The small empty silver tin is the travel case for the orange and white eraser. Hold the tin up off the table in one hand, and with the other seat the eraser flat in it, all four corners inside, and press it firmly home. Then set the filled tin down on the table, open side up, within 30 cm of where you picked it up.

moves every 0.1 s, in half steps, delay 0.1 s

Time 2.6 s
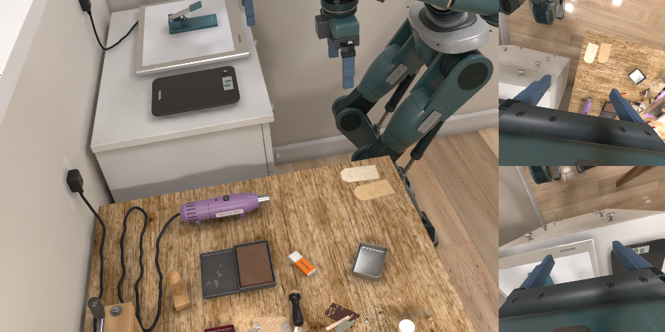C541 R482663587501600500511500401110e504619657 L530652489500600500512500401110e601615474

hold
E490502
E465506
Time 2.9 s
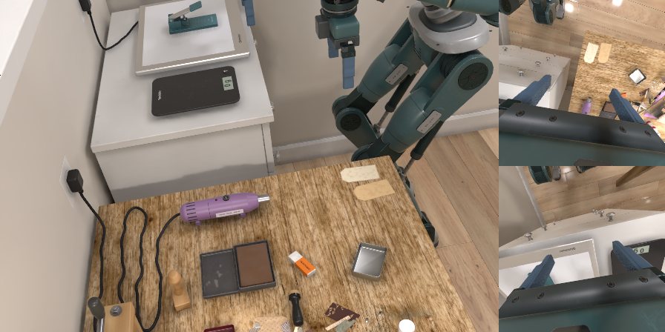C541 R482663587501600500511500401110e504619657 L530652489500600500512500401110e601615474

E436511
E416515
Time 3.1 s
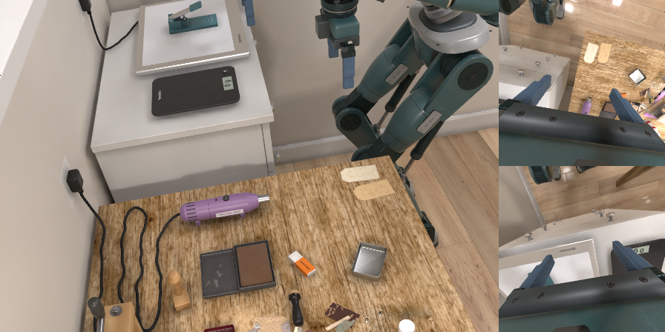C541 R482663587501600500511500401110e504619657 L530652489500600500512500401110e601615474

E418514
E442510
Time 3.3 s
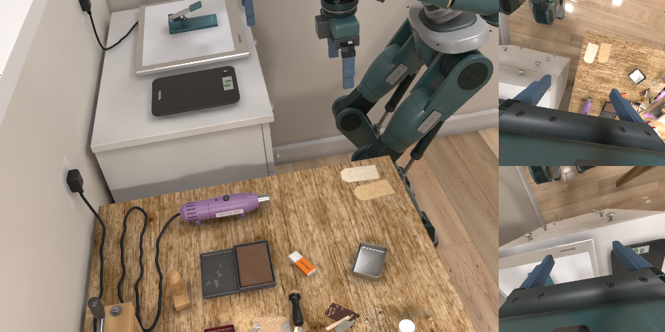C541 R482663587501600500511500401110e504619657 L530652489500600500512500401110e601615474

hold
hold
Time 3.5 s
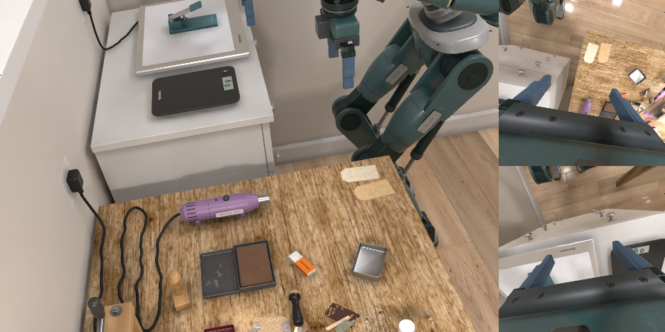C541 R482663587501600500511500401110e504619657 L530652489500600500512500401110e601615474

hold
hold
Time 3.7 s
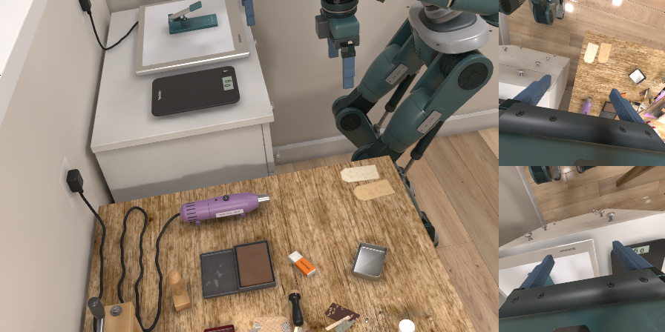C541 R482663587501600500511500401110e504619657 L530652489500600500512500401110e601615474

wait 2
L494504492500492503492e507488502
L487510480499482506483e511480504
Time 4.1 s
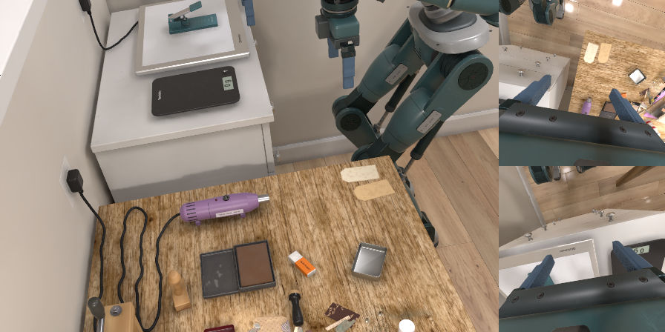C541 R482663587501600500511500401110e504619657 L530652489500600500512500401110e601615474

L477522462497466512500e509482505
L466532445495452517486e507496502
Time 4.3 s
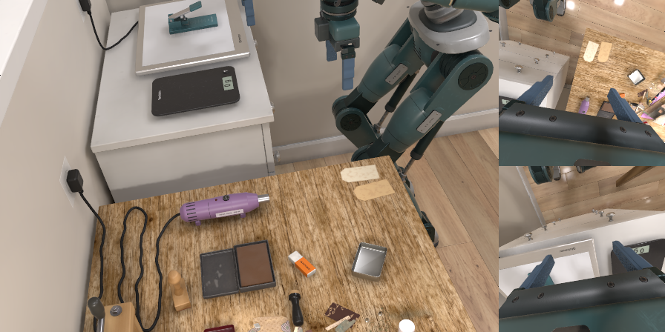C541 R482663587501600500511500401110e504619657 L528654486497600500520500402094e603613475

L457540430494442518500e496510498
L451546422491442517492
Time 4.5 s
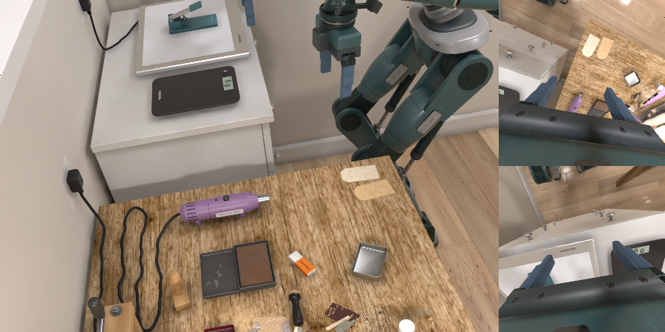C541 R482663587501600500511500401110e504619657 L524657480491600497539500408084e603614475

L452548423490446516500
L454546426488450514492e468602489
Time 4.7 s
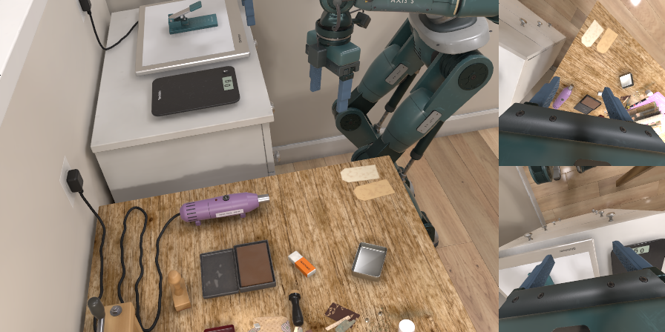C541 R482663587501600500511500401110e504619657 L519662472487599491557500418077e600618474

L456548425487448513500
L455554424486444514491
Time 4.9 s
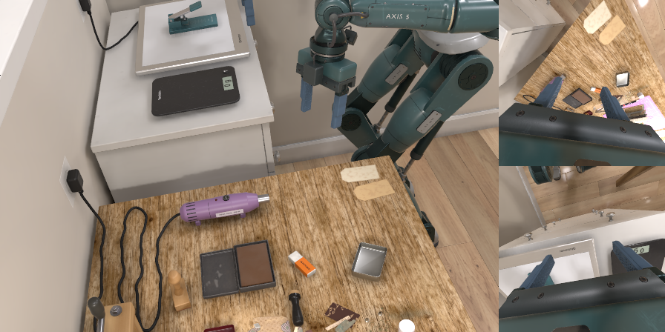C541 R482663587501600500511500401110e504619657 L515667464485598485571500429068e596632473

L452558423482442512500
L455562421480442511491
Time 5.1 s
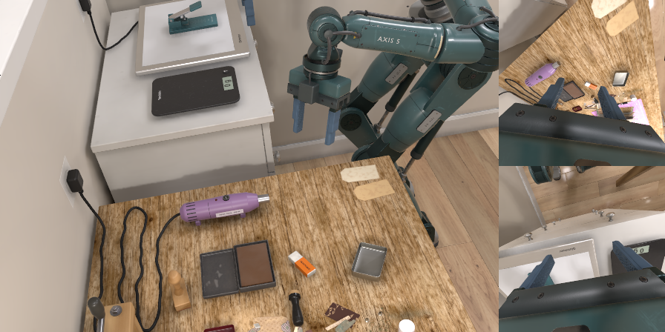C541 R482663587501600500511500401110e504619657 L510673456485596477584500445059e590641475

L456566422481442508500
L461570421481442508492
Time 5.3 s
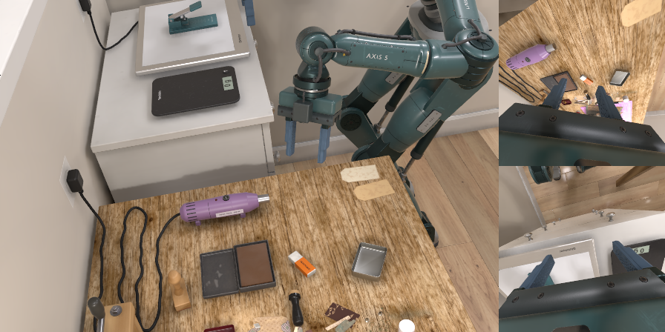C541 R482663587501600500511500401110e504619657 L506680448488594467593500464051e583648477

L464574426479442506500
L470580430480442503500
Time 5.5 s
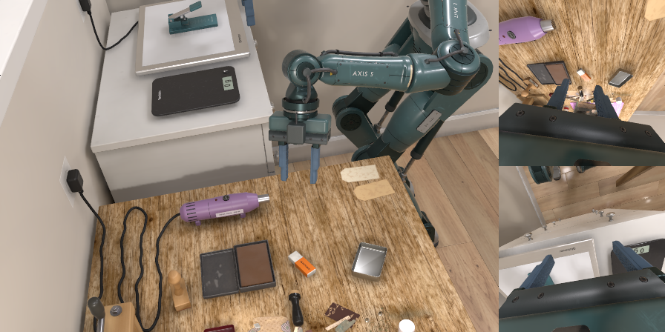C541 R482663587501600500511500401110e504619657 L502688440493591459599500484043e576653480

L478578443479442499500
L486568457480442498500
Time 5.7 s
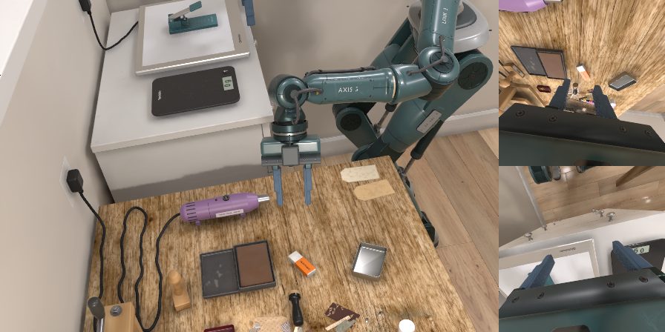C541 R482663587501600500511500401110e504619657 L499696433502588453600500505043e566656485

L494550474483450498500
L499532486488466497500
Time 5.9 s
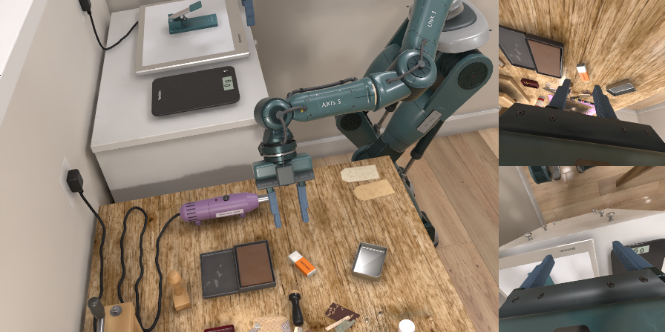C541 R482663587501600500511500401110e504619657 L499703429514585449597500525043e558657489

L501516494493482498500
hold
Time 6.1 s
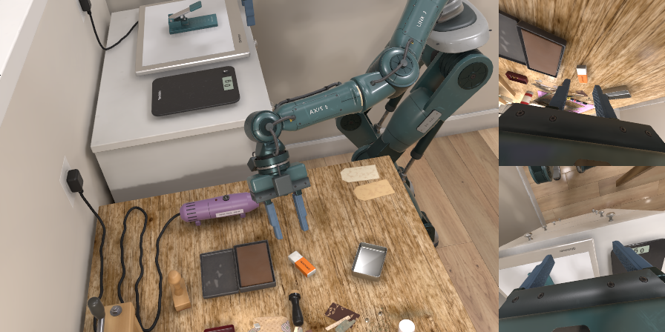C541 R482663587501600500511500401110e504619657 L499706428520582447594499535043e554657492

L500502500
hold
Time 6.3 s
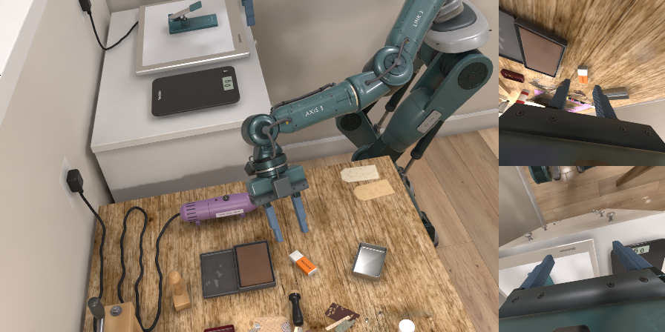C541 R482663587501600500511500401110e504619657 L499706428521582447593500536043e554657492

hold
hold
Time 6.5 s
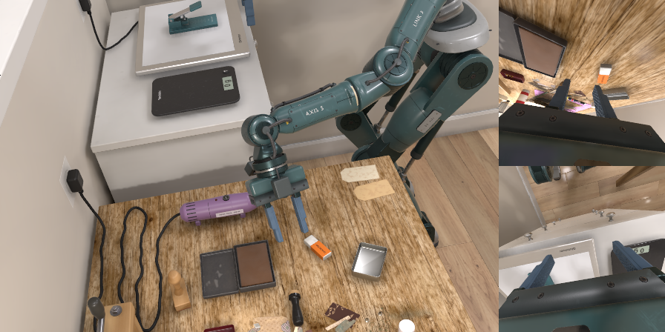C541 R482663587501600500511500401110e504619657 L499706428521582447593500536043e554657492

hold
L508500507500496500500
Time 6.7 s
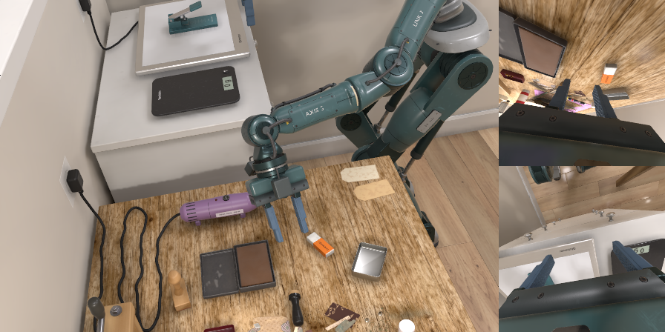C541 R482663587501600500511500401110e504619657 L499706428521582447593500536043e554657492

L517500515501490502500
L526500523505484503500
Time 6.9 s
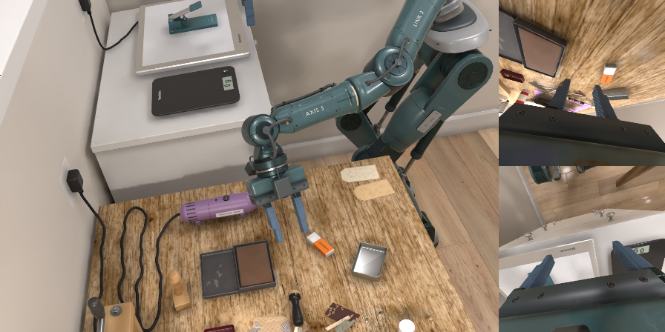C541 R482663587501600500511500401110e504619657 L500706429522582447593500538043e556658491

L532504531508478504500
L534514529508472504500
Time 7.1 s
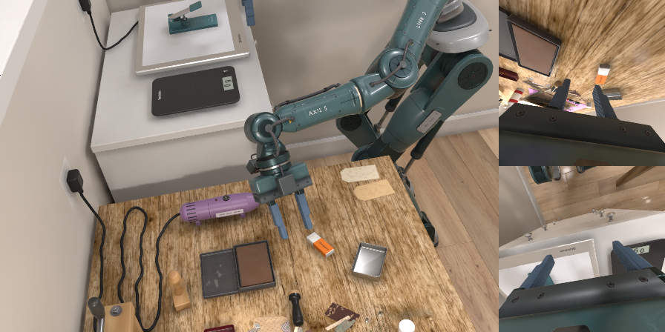C541 R482663587501600500511500401110e504619657 L503706432524584450590500544043e558659490

L529526523508472504500
L522536511507480502500
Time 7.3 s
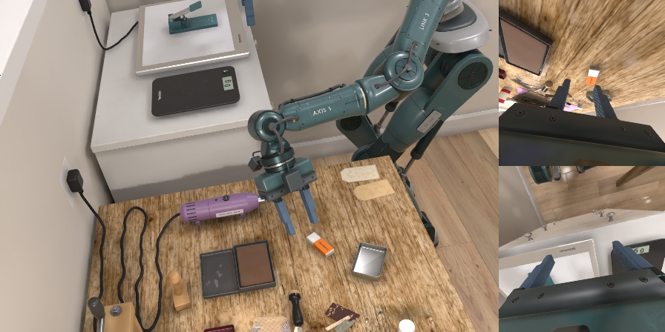C541 R482663587501600500511500401110e504619657 L506708435527585455585500553043e559660490

L515540503504488502500
L510534500501494502500
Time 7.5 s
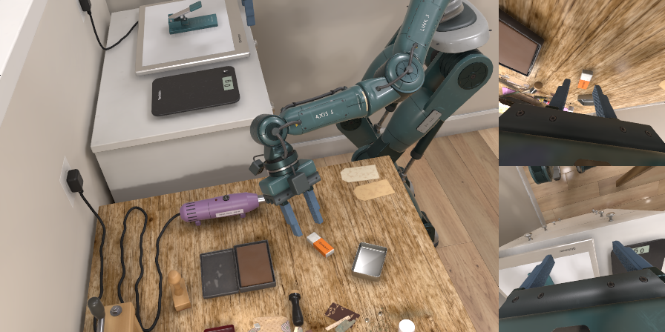C541 R482663587501600500511500401110e504619657 L508712435529586459581500558043e559662491

L506526498500498500495
L503518498
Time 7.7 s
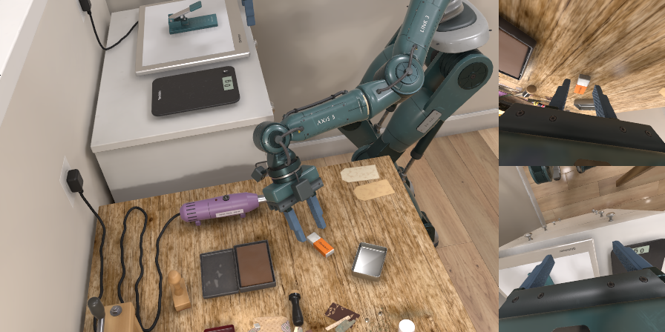C541 R482663587501600500511500401110e504619657 L509715435530587460580500559043e560662491

L500512497
hold
